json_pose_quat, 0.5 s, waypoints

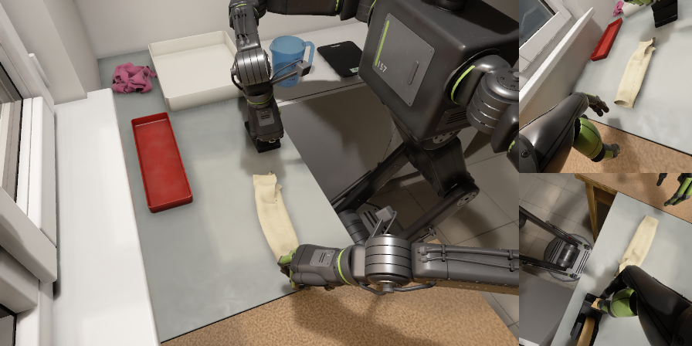R 365 -68 119, -30 -58 -76, 6 78 -62, 0, tips 15 39 125, 16 52 126, 6 43 72, -10 40 63, -21 39 57. L 436 306 64, 0 -1 -100, -70 72 -1, 62, tips 15 -8 124, 24 -85 126, 6 -85 125, -10 -40 66, -21 -39 59. Base. Camera 638 548 743, -23 -60 -77, -94 35 1
{"right": {"position": [0.365, -0.068, 0.119], "rotation": [0.133, -0.076, -0.935, 0.320], "gripper": 0.000, "thumb": [0.015, 0.039, 0.125], "index": [0.016, 0.052, 0.126], "middle": [0.006, 0.043, 0.072], "ring": [-0.010, 0.040, 0.063], "little": [-0.021, 0.039, 0.057]}, "left": {"position": [0.436, 0.306, 0.064], "rotation": [0.000, 0.376, -0.927, 0.003], "gripper": 0.062, "thumb": [0.015, -0.008, 0.124], "index": [0.024, -0.085, 0.126], "middle": [0.006, -0.085, 0.125], "ring": [-0.010, -0.040, 0.066], "little": [-0.021, -0.039, 0.059]}, "base": [0.000, 0.000, 0.000]}

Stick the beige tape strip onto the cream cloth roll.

{"right": {"position": [0.364, -0.094, 0.138], "thumb": [0.016, 0.054, 0.121], "index": [0.019, 0.038, 0.121], "middle": [0.006, 0.044, 0.066], "ring": [-0.009, 0.040, 0.058], "little": [-0.021, 0.040, 0.053]}, "left": {"middle": [0.006, -0.086, 0.125], "ring": [-0.010, -0.041, 0.066]}}
